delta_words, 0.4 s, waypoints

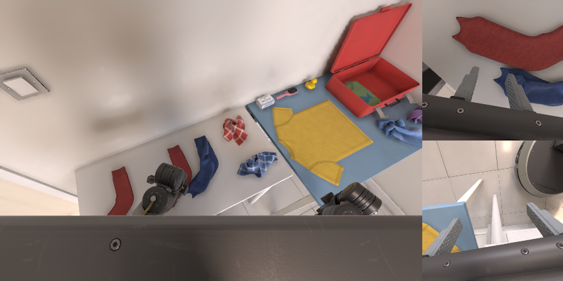R 421 746 119, 0 100 0, -86 0 -51, 110. L -131 772 196, 0 100 0, 39 0 92, 46. Base. Head 0 60. Camera 1608, 0 87 50, 100 0 0

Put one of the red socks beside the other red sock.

L left 48 down 15 near 23 ccw 4 B500500500
